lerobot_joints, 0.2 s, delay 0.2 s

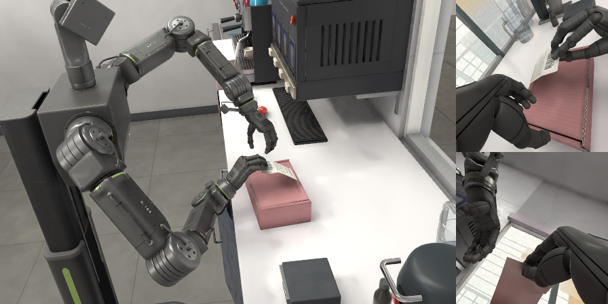R joints 38 35 -85 109 95 67 -60, 497 -15 1041, 92 37 -16, 18 0 98, 0, tips 13 35 103, 17 43 106, 4 44 105, -10 44 101, -23 43 91. L joints 111 41 -128 109 86 -27 29, 510 92 1029, -8 -9 -99, -74 68 0, 44, tips 13 -11 104, 18 -68 105, 4 -67 105, -10 -68 102, -23 -70 91. Torso joints 798. Base. Camera 337 -1069 1725, 5 86 -51, 99 -11 -8
{"right_j1.pos": 37.6, "right_j2.pos": 35.0, "right_j3.pos": -85.3, "right_j4.pos": 108.7, "right_j5.pos": 95.1, "right_j6.pos": 66.8, "right_j7.pos": -59.7, "right_grip.pos": 0, "right_thumb_x.pos": 12.8, "right_thumb_y.pos": 34.8, "right_thumb_z.pos": 103.4, "right_index_x.pos": 17.0, "right_index_y.pos": 42.6, "right_index_z.pos": 105.6, "right_middle_x.pos": 3.5, "right_middle_y.pos": 44.3, "right_middle_z.pos": 104.8, "right_ring_x.pos": -10.4, "right_ring_y.pos": 44.0, "right_ring_z.pos": 101.0, "right_little_x.pos": -23.1, "right_little_y.pos": 42.7, "right_little_z.pos": 91.4, "left_j1.pos": 111.2, "left_j2.pos": 41.4, "left_j3.pos": -127.6, "left_j4.pos": 109.3, "left_j5.pos": 86.2, "left_j6.pos": -26.8, "left_j7.pos": 29.4, "left_grip.pos": 54, "left_thumb_x.pos": 12.9, "left_thumb_y.pos": -11.2, "left_thumb_z.pos": 104.4, "left_index_x.pos": 17.7, "left_index_y.pos": -67.8, "left_index_z.pos": 105.4, "left_middle_x.pos": 3.7, "left_middle_y.pos": -67.3, "left_middle_z.pos": 105.0, "left_ring_x.pos": -10.1, "left_ring_y.pos": -68.2, "left_ring_z.pos": 102.0, "left_little_x.pos": -22.9, "left_little_y.pos": -69.7, "left_little_z.pos": 91.4, "t1.pos": 798.3, "forward.pos": 0.0, "left.pos": 0.0, "turn_left.pos": 0.0}

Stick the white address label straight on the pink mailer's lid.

{"right_j1.pos": 36.4, "right_j2.pos": 32.2, "right_j3.pos": -86.1, "right_j4.pos": 103.8, "right_j5.pos": 93.1, "right_j6.pos": 67.0, "right_j7.pos": -57.1, "right_grip.pos": 0, "right_thumb_x.pos": 14.8, "right_thumb_y.pos": 41.8, "right_thumb_z.pos": 101.5, "right_index_x.pos": 17.0, "right_index_y.pos": 34.6, "right_index_z.pos": 102.6, "right_middle_x.pos": 3.5, "right_middle_y.pos": 42.3, "right_middle_z.pos": 103.8, "right_ring_x.pos": -10.4, "right_ring_y.pos": 45.0, "right_ring_z.pos": 102.0, "right_little_x.pos": -23.1, "right_little_y.pos": 42.5, "right_little_z.pos": 91.4, "left_j1.pos": 111.2, "left_j2.pos": 41.5, "left_j3.pos": -127.6, "left_j4.pos": 109.3, "left_j5.pos": 86.2, "left_j6.pos": -26.7, "left_j7.pos": 29.3, "left_grip.pos": 54, "left_thumb_x.pos": 13.0, "left_thumb_y.pos": -10.9, "left_thumb_z.pos": 104.4, "left_index_x.pos": 17.6, "left_index_y.pos": -67.9, "left_index_z.pos": 105.1, "left_middle_x.pos": 3.7, "left_middle_y.pos": -66.8, "left_middle_z.pos": 105.2, "left_ring_x.pos": -10.4, "left_ring_y.pos": -68.9, "left_ring_z.pos": 101.7, "left_little_x.pos": -22.8, "left_little_y.pos": -69.8, "left_little_z.pos": 91.4, "t1.pos": 798.3, "forward.pos": -0.1, "left.pos": 0.2, "turn_left.pos": 0.0}
